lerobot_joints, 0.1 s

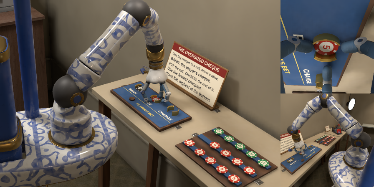R joints -16 43 28 98 -39 52 72, 470 242 13, 7 -18 -98, 99 -12 9, 50, tips 0 -33 135, 29 17 134, -29 17 135. Torso joints 530. Base. Camera -102 -1145 912, 29 82 -50, 95 -30 5
{"j1.pos": -15.9, "j2.pos": 43.2, "j3.pos": 27.9, "j4.pos": 98.5, "j5.pos": -38.5, "j6.pos": 52.3, "j7.pos": 72.0, "grip.pos": 35, "thumb_x.pos": 0.0, "thumb_y.pos": -33.1, "thumb_z.pos": 134.8, "index_x.pos": 28.6, "index_y.pos": 16.5, "index_z.pos": 134.2, "middle_x.pos": -28.8, "middle_y.pos": 16.7, "middle_z.pos": 134.8, "t1.pos": 530.0, "forward.pos": 0.0, "left.pos": 0.0, "turn_left.pos": 0.0}

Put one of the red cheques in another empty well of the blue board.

{"j1.pos": -15.6, "j2.pos": 42.3, "j3.pos": 28.2, "j4.pos": 98.7, "j5.pos": -38.0, "j6.pos": 52.8, "j7.pos": 71.6, "grip.pos": 37, "thumb_x.pos": 0.0, "thumb_y.pos": -35.0, "thumb_z.pos": 134.8, "index_x.pos": 29.6, "index_y.pos": 17.1, "index_z.pos": 134.7, "middle_x.pos": -28.7, "middle_y.pos": 17.2, "middle_z.pos": 134.6, "t1.pos": 530.0, "forward.pos": -0.1, "left.pos": 0.1, "turn_left.pos": 0.0}
